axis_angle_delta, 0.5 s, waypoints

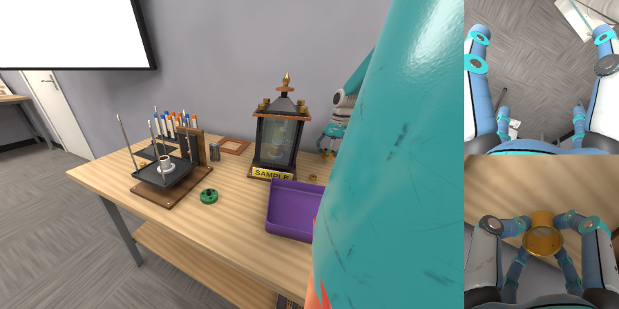R 135 -782 820, 1 0 -100, 100 3 1, 36, tips 0 -24 123, 26 0 122, 0 26 122, -24 0 122. L 271 331 1151, 1 1 -100, 0 -100 -1, 126, tips 0 73 123, 73 0 123, 0 -73 123, -73 0 123. Base. Head -54 29. Camera 129 -74 1123, 51 -71 -48, -81 -58 0

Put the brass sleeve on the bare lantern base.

right position: 2.2 0.8 4.7; rotation: -0.05 0.01 1.00 1.0; gripper: 2.1; thumb: 0.0 3.3 -2.2; index: -4.4 0.0 -3.3; middle: 0.0 -4.4 -3.3; ring: 4.2 0.0 -3.3
left position: 0.0 0.0 0.0
base: 0.0 0.0 0.0
head: 0.1 0.0
